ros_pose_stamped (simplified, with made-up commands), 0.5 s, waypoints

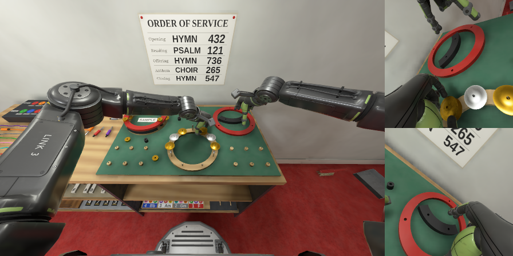R 583 -233 111, 1 1 -100, 100 1 1, 96, tips 15 -13 123, 24 104 125, 6 106 125, -10 41 66, -21 39 59. L 549 -55 38, -1 1 -100, -77 64 1, 23, tips 16 -21 106, 17 -73 108, 6 -44 64, -10 -42 58, -22 -41 52. Base. Head 0 46. Camera 104 -2 515, 70 0 -72, 0 -100 0
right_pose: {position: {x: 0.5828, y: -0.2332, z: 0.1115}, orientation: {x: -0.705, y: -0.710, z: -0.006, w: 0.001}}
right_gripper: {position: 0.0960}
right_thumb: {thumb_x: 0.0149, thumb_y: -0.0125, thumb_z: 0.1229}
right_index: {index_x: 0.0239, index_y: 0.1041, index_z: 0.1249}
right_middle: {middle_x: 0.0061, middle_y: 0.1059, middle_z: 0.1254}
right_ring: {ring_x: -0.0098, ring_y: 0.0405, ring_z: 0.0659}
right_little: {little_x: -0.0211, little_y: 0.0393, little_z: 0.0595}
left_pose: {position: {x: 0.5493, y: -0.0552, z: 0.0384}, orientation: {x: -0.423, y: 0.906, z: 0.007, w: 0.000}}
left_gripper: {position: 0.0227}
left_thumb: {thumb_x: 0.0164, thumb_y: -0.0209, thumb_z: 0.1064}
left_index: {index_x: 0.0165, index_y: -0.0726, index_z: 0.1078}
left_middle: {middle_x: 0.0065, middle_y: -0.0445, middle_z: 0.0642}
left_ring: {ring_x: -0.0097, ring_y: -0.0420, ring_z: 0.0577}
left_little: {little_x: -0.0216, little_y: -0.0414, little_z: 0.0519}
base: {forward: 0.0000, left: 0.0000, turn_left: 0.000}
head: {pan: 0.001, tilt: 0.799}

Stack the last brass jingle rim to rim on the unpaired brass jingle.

right_thumb: {thumb_x: 0.0155, thumb_y: -0.0123, thumb_z: 0.1229}
right_index: {index_x: 0.0242, index_y: 0.1062, index_z: 0.1247}
right_middle: {middle_x: 0.0062, middle_y: 0.1061, middle_z: 0.1254}
right_ring: {ring_x: -0.0098, ring_y: 0.0406, ring_z: 0.0654}
right_little: {little_x: -0.0212, little_y: 0.0395, little_z: 0.0598}
left_pose: {position: {x: 0.5494, y: -0.0556, z: 0.0266}, orientation: {x: -0.423, y: 0.906, z: 0.006, w: 0.000}}
left_gripper: {position: 0.0075}
left_thumb: {thumb_x: 0.0165, thumb_y: -0.0247, thumb_z: 0.1054}
left_index: {index_x: 0.0166, index_y: -0.0680, index_z: 0.1064}
left_ring: {ring_x: -0.0099, ring_y: -0.0415, ring_z: 0.0584}
left_little: {little_x: -0.0209, little_y: -0.0407, little_z: 0.0525}
base: {forward: -0.0001, left: 0.0000, turn_left: 0.000}
